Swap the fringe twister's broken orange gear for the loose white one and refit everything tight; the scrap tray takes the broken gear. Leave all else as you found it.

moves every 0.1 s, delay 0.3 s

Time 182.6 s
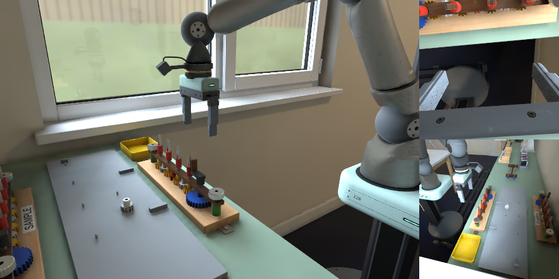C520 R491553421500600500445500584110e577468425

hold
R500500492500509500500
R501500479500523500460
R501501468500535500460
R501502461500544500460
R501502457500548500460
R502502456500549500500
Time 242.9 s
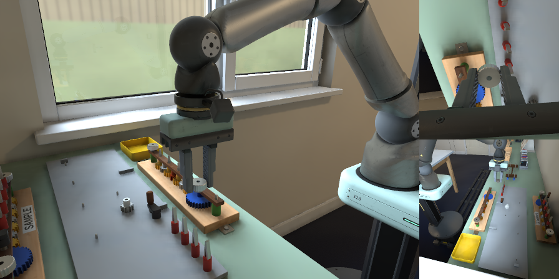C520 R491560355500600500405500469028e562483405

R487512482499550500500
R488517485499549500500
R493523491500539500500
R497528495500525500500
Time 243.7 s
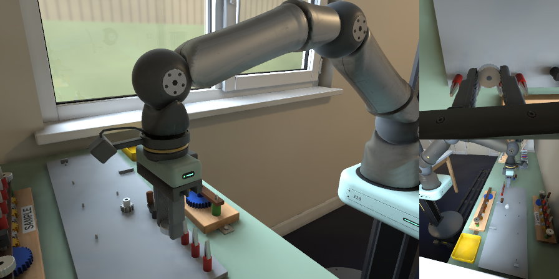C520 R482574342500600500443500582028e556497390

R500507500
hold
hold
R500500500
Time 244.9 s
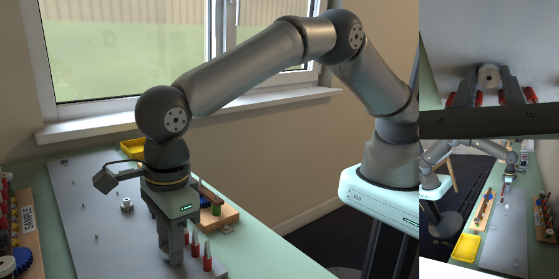C520 R482582342500600500445500583040e555499389

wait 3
R500486500
R500471500500501500500
R500466502500504500500
R498470506500511500500
R495475519500525500500
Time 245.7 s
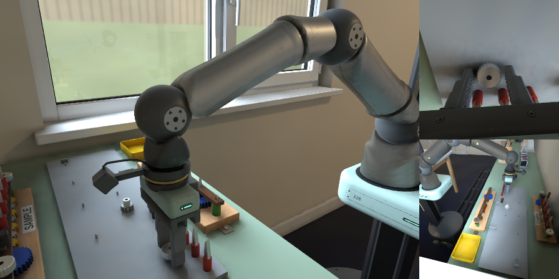C520 R482578342500600500445500583040e556497390

R492480534500538500500
R489486544500546500500
R488490547500549500500
R488493549500550500500
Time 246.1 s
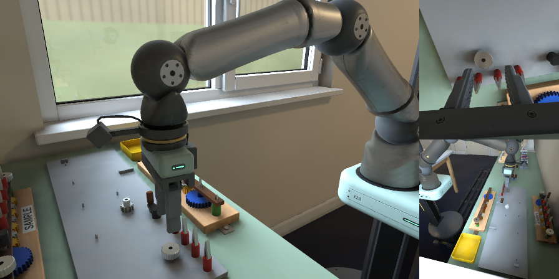C520 R480566348499600500470500595040e559492393

R487495551500551500500
R487496550500551500500
R488497550500551500500
R488498551500551500500
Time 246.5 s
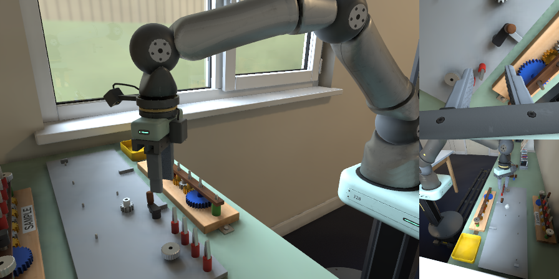C520 R475561370500600500544500590040e559488399

R488499550500550500500
R488501550500551500500
R488501550500551500500
R487502550500550500500
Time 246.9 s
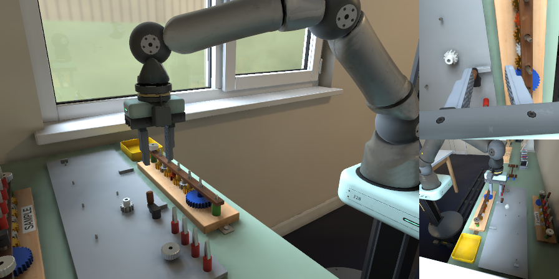C520 R469560392500600500595500533040e557488404

R487504549500550500500
R488506549500550500500
R489509546500548500500
R491514534500537500500
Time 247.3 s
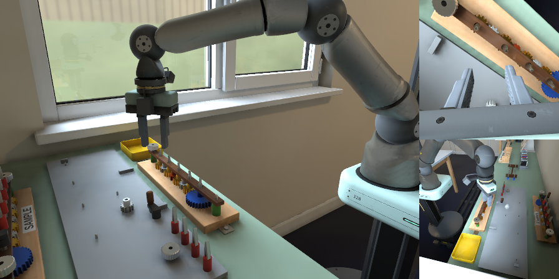C520 R463561414500600500590500457040e552491410

R495518520501524500500
R498519509501512500500
R499517503
R500510500500500500500
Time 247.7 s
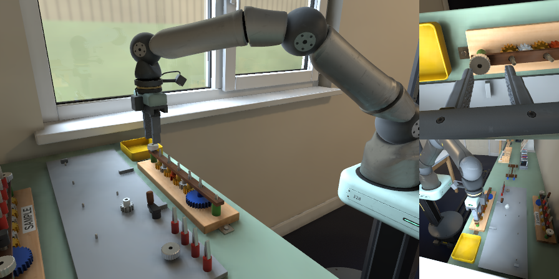C520 R459566432500600500547499412040e547497414

hold
hold
R500500500
R500500500500500500460
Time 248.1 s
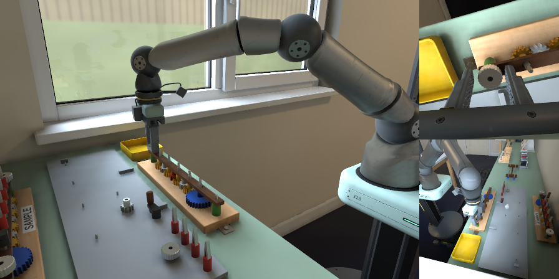C520 R459572433501600500541500409040e546499414

hold
hold
hold
R500500500500496500500
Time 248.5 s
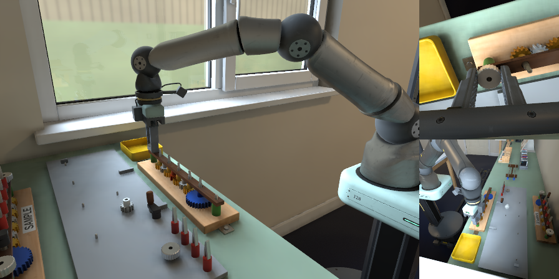C520 R459571433501600500541500409028e546499414

R500500500500477500500
R500500500500456500500
R500500500500446500500
R500500500500445500500
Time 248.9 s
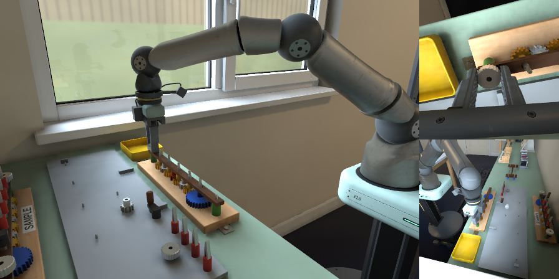C520 R459571433501600500554500416028e546498414

R500500500500446500500
R500500500500446500500
R500500500500445500500
R500500500500445500500
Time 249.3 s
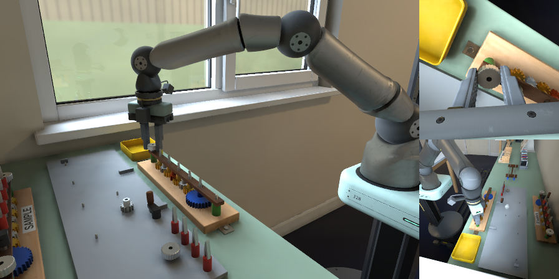C520 R459571433500600501598500482028e547496419

R500500500500446500500
R500500500500446500500
R500500500500446499500
R500500500500445499500
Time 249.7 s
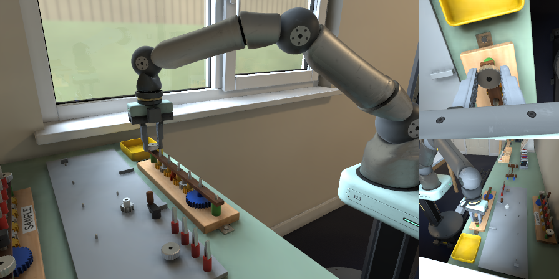C520 R459571433500600501579500561028e547495423

R500500500500445500500
R500500500500446500500
R500500500500445500500
R500500500500445500500
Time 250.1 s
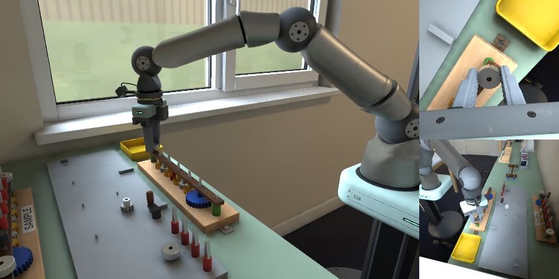C520 R459571433500600500508500600028e547494428

R500500500500446500500
R500500500500446500500
R500500500500445500500
R500500501500445500500
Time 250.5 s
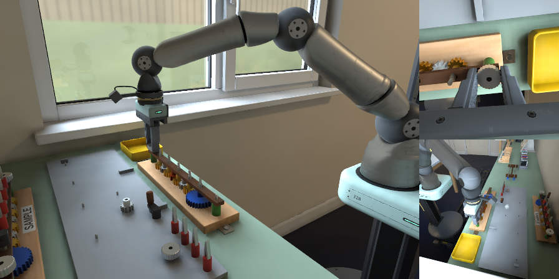C520 R459571433499600500432500573028e548494433

R500500501500446500500
R500500500500446500500
R500500500500445500500
R500500500500446500500
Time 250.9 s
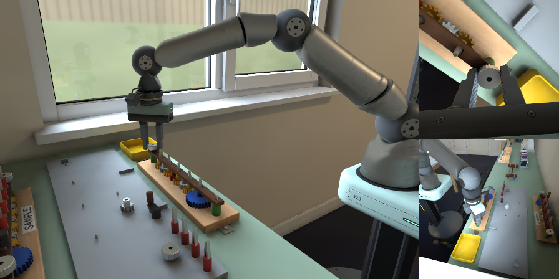C520 R459571433500600500400500498028e547495438

R500500501500446500500
R500500501500449500510
R500500501500468500500
R500500500
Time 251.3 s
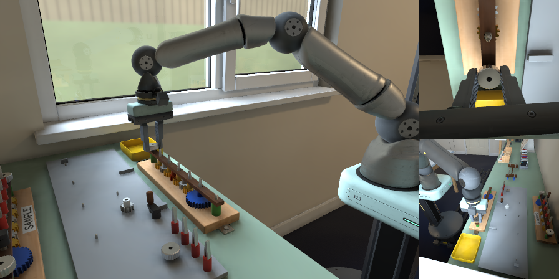C520 R459571433500600500434500425028e547496443

hold
R500500499500504500500
R500500500500523500500
R500500500500544500500
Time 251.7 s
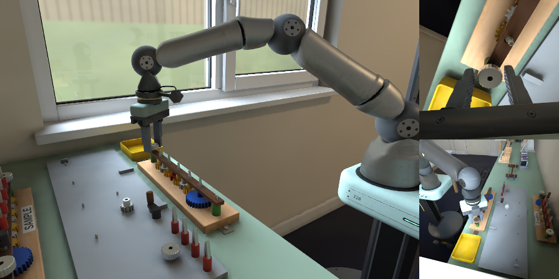C520 R459571433500600500458500409038e547496445

R500500500500553500500
R500500500500554500500
R500500500500555500500
R500499500500555500500
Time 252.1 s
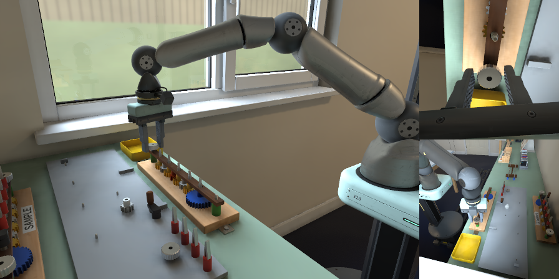C520 R459571433500600500417500445038e547495441

R500499500500554500500
R500500500500554500500
R500501500500554500500
R500500500500554500500
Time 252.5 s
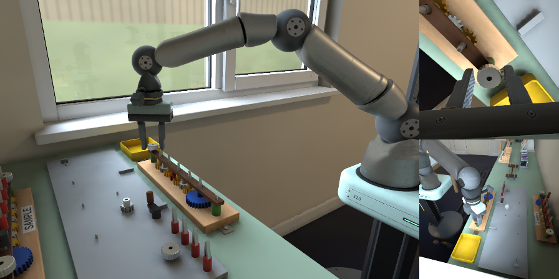C520 R459571433499600500403500525038e548494436

R500500500500554500500
R500500500500554500500
R500500500500555500500
R500500500500555500500
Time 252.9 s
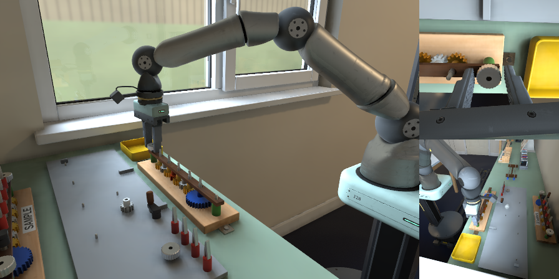C520 R459571433499600500453499588038e548494431

R500500500499554500500
R500500500499555500500
R500500500500555499500
R500500500500554500500
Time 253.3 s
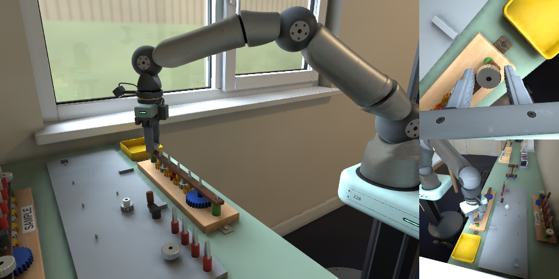C520 R459571433499600500534500594038e547494426

R500500500500554500500
R500500500500554500500
R500501500500554500500
R501500500500554500500
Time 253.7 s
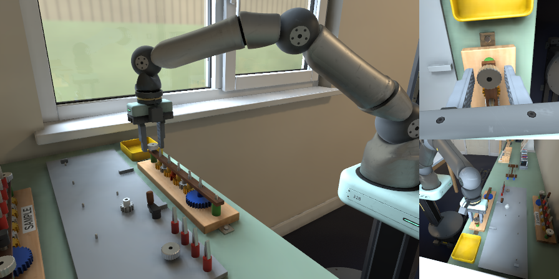C520 R459571433500600500593500537038e547495421

R500500500500555500500
R499501500500555500500
R500500500500554500500
R500500500500550500500
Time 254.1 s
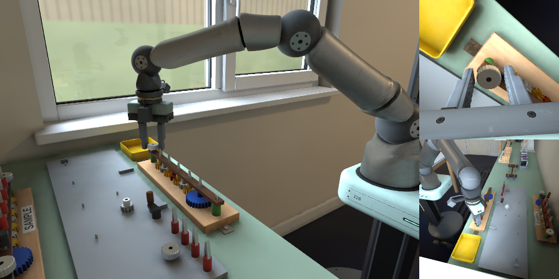C520 R459571433500600500590500456038e546497417

R500500500500531500500
R500500500500511500500
hold
hold
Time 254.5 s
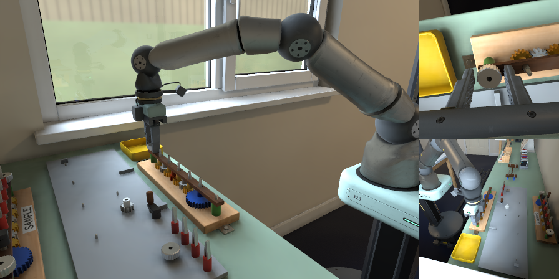C520 R459571433500600500542500409038e546499413

R500500500500500500462
hold
hold
hold
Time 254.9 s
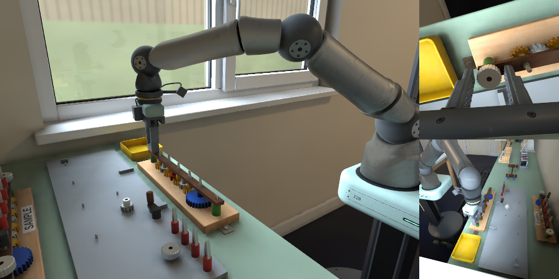C520 R459571433500600500541500409028e546499413

R500500500500496500500
R500500500500476500500
R500500500500456500500
R500500500500447500500
R500500500500446500500
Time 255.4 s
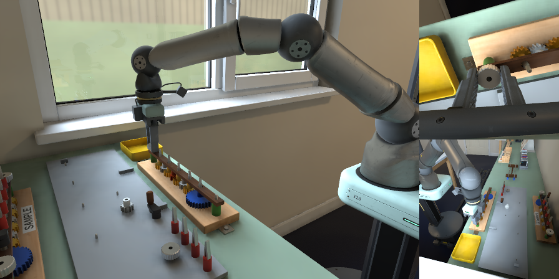C520 R459571433500600500547500412028e546498414

R500500500500446500500
R500500500500445500500
R500500500499445500500
R500500500499446500500
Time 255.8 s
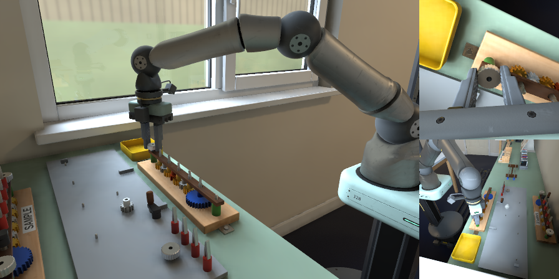C520 R459571433500600500596500472028e546497418

R500500500499446500500
R500500500499445500500
R500500500499446500500
R500500500499446500500
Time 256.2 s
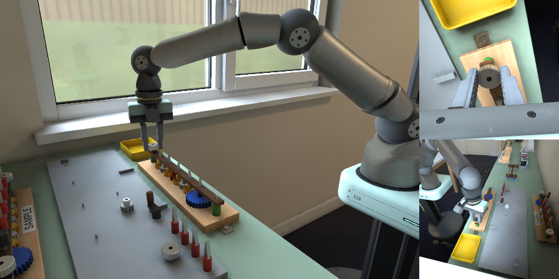C520 R459571433500600500585500552028e547495423

R500500500499446500500
R500500500499445500500
R500500500499445500500
R500500500499446500500
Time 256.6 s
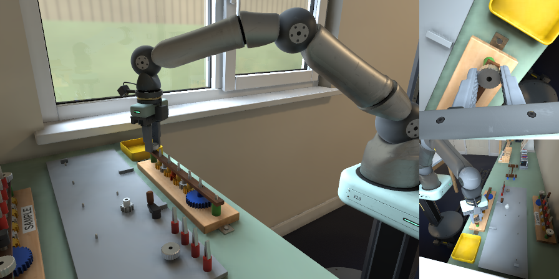C520 R459571433500600500518500598028e547494428

R500500500499446500500
R500500500499445500500
R500500500499445500500
R500500500499446500500
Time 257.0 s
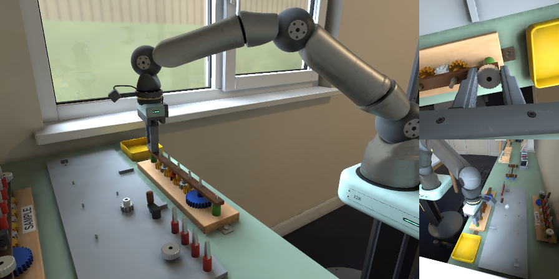C520 R459571433500600500439500579028e547494433

R500500500499446500500
R500499500499446500500
R500499500500446500500
R500499500500445500500
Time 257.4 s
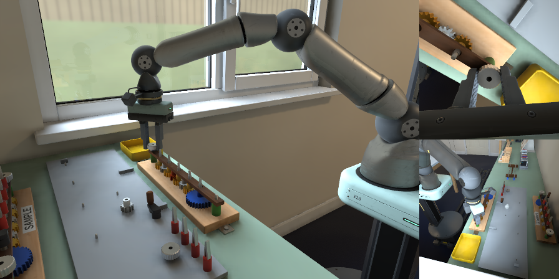C520 R459571433500600500400500508028e547495438

R500499501500445500500
R500499501500449500510
R500499501500469500500
R500500500
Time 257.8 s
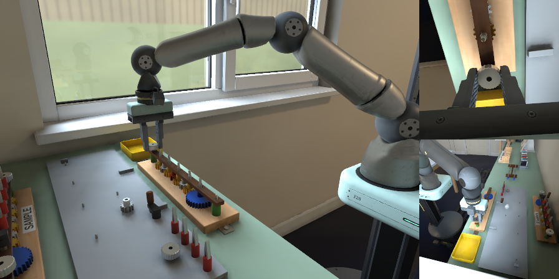C520 R459571433500600500427500431028e547496442

hold
R500501499500504500500
R500500500500523500500
R500500500500543500500
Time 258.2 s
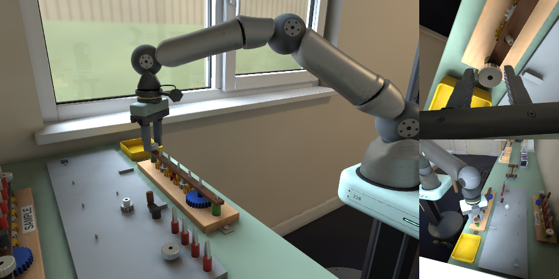C520 R459571433500600500458500409038e547496444

R500500500500553500500
R500500500500554499500
R500499500500554499500
R500499499500555500500
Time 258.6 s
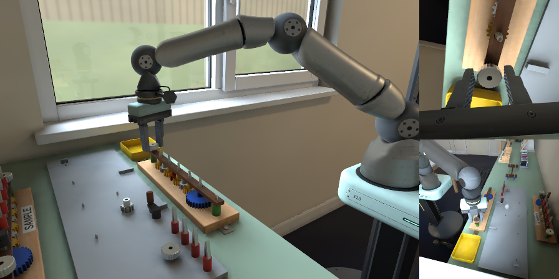C520 R459571433500600500423500436038e547495441

R500499499500555500500
R500500500500554500500
R500501500501554500500
R500500500500554499500
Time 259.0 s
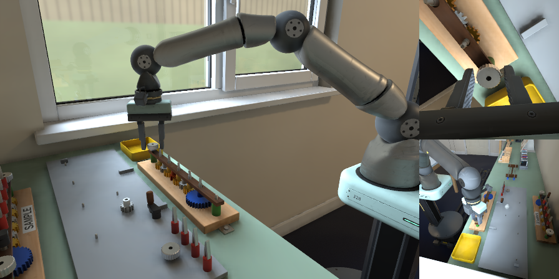C520 R459571433500600499401500515038e547495436

R500500500500555499500
R500500501500555500500
R500500499500554500500
R500500500500554500500
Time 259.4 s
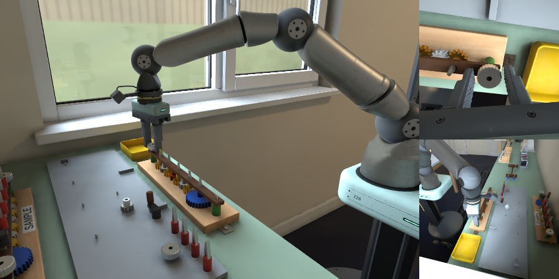C520 R459571433500600499444501583038e547494431

R500500500501554499500
R500500500500554499500
R500501500500555500500
R501500501501555500500
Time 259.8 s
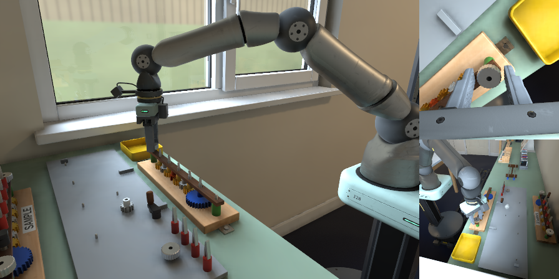C520 R459571433500600500525500597038e547495426

R500499500500554500500
R500500500500554500500
R500500500500554500500
R500500500500554500500
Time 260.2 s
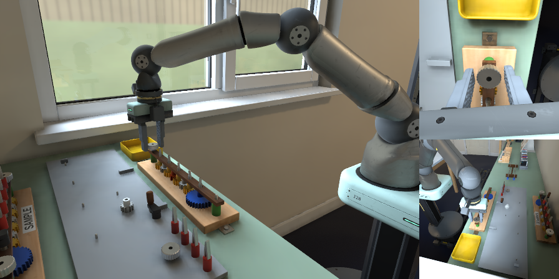C520 R459571433500600500588500547038e547495421

R500500501500555500500
R500500500500551499500
R500500500500531499500
R500500500501510500500
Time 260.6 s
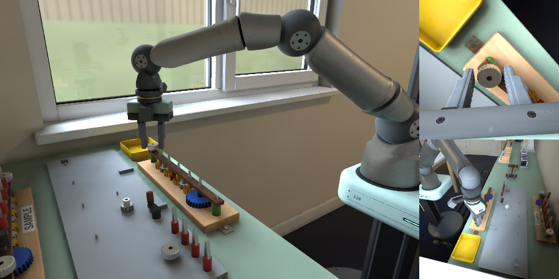C520 R459571433500600500594500466038e547497417

hold
R500500500500500500500
R500500500500500500462
hold
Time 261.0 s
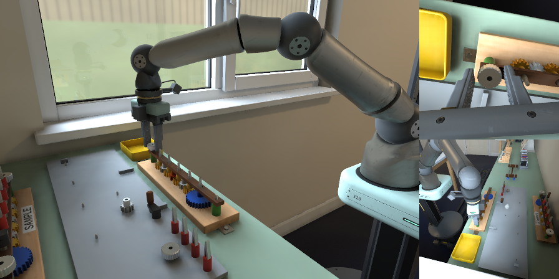C520 R459571433500600500574500433038e546498415

hold
hold
R500500500500496500500
R500500500500477500500
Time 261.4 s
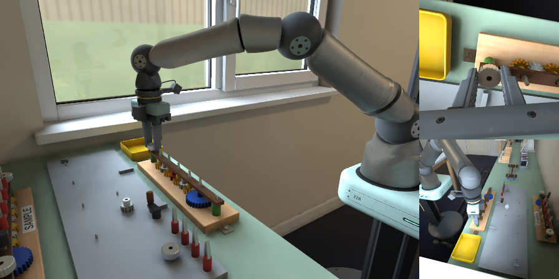C520 R459570433501600500574500433029e546498415

R500500500500456500500
R500500500499447500500
R500500500499446500500
R500500500499446500500
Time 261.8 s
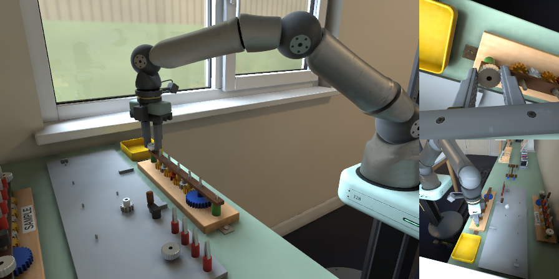C520 R459570433501600500593500463029e546497417

R500500500499445500500
R500500500500445500500
R500500500500446500500
R500500500500446499500
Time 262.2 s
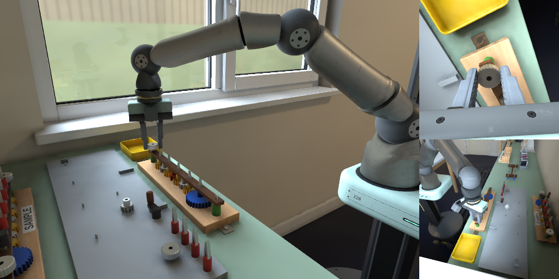C520 R459570433500600500590500544029e547495422

R500500500500445499500
R501500500500445499500
R501500500500446500500
R501500501499446500500
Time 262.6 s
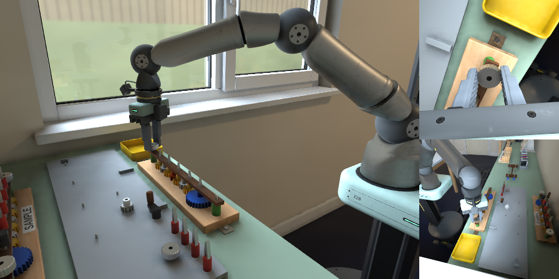C520 R459570433501600500528500596029e547495427

R501500501500446499500
R500500501500445499500
R500500501500446499500
R500500501499446500500
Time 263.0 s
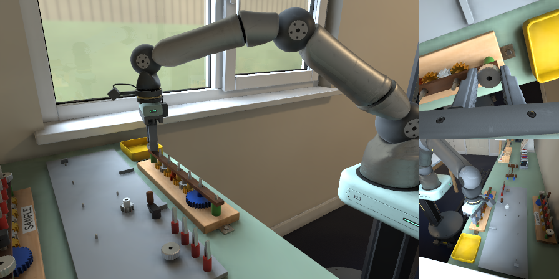C520 R459570433500600501448500585029e547494431

R500500501499445500500
R500500501500445499500
R500500501500446499500
R500500501500446499500
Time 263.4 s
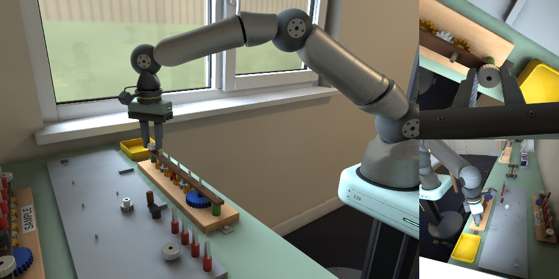C520 R459570433500600500402500519029e547494436

R500500501499445499500
R500500501499445500500
R500500501500450500510e499504514
R500500501500469500500
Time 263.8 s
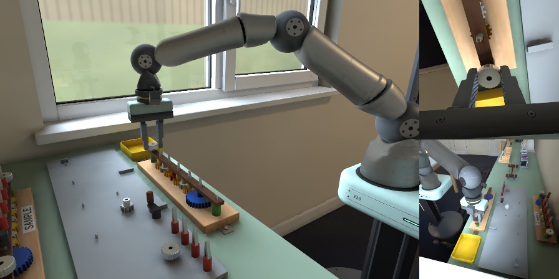C520 R459570433500600500420501439029e547495441

R500500501500489500500
R500500499
R500500499500504500500
R500500500500524500500
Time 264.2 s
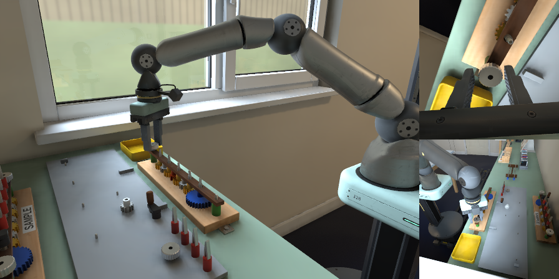C520 R459570433500600501458501409039e547496445

R500500500500544500500
R500500499500553500500
R500500500500555500500
R500500500501554500500
